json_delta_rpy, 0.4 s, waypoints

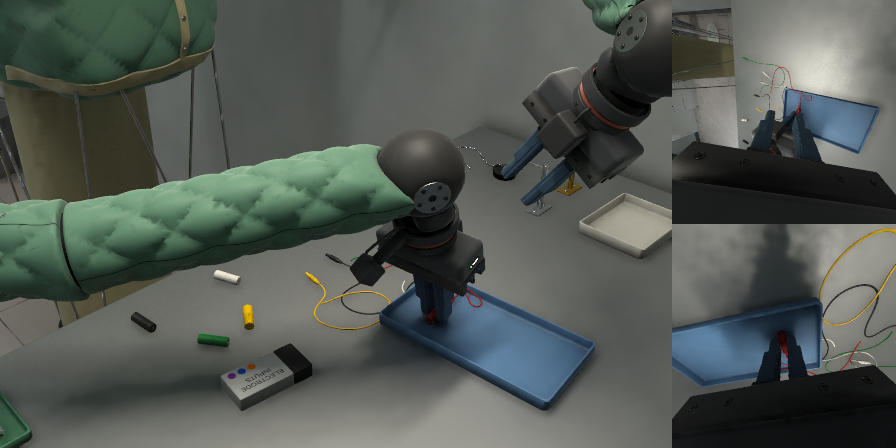R 811 -105 24, -1 27 -96, -100 -2 0, 10. L 866 -36 183, -55 2 -84, 83 -15 -54, 26. Camera 1164 -688 552, -56 64 -52, 75 66 0

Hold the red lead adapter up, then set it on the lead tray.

{"right": {"position": {"x": -0.4, "y": -0.1, "z": -0.2}, "grip": 0.00}, "left": {"position": {"x": -0.5, "y": -0.3, "z": 0.3}, "rotation": {"roll": 0.0, "pitch": -0.1, "yaw": 0.0}}}
